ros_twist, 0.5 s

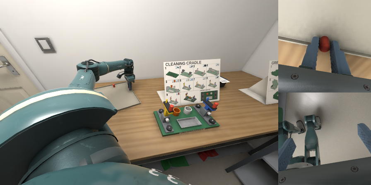R 329 -319 321, 0 0 -100, 0 -100 0, 110. L 450 610 28, 0 0 -100, 28 96 0, 21. Base. Head 49 37. Camera 86 66 469, 52 61 -60, 76 -65 0

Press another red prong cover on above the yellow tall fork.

right_twist: {linear: {x: 0.000, y: 0.000, z: 0.000}, angular: {x: 0.00, y: 0.00, z: 0.00}}
right_gripper: {position: 0.110}
left_twist: {linear: {x: 0.000, y: -0.011, z: 0.041}, angular: {x: 0.00, y: 0.00, z: -0.10}}
left_gripper: {position: 0.000}
cmd_vel: {linear: {x: 0.000, y: 0.000}, angular: {z: 0.000}}
head: {pan: 0.00, tilt: 0.00}
